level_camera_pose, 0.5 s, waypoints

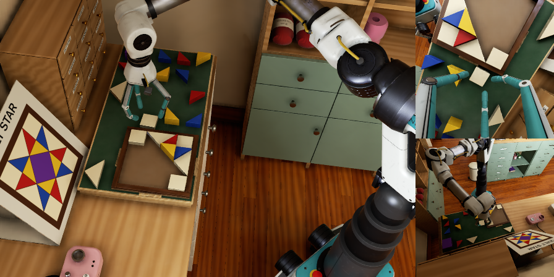R -118 1087 935, 0 100 0, -98 0 18, 54, tips 0 -51 200, 21 13 200, -21 12 199. Base. Camera 1165, 5 79 61, 100 -6 0
R470772484500600500402500518054t500500500i500500500m500500500 B500500500

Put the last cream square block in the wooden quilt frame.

R470777484500600500402500518053m500500501
